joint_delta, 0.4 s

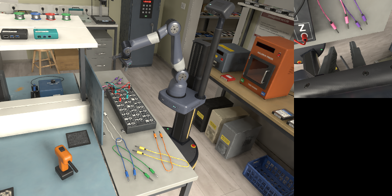R joints 34 24 87 -28 73 -20, 347 -314 197, -29 -34 -90, -3 -93 36, 30. Torso joints 471. Base. Camera 1418 873 924, -65 -56 -52, -70 70 12

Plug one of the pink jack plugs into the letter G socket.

R533623440520534367500
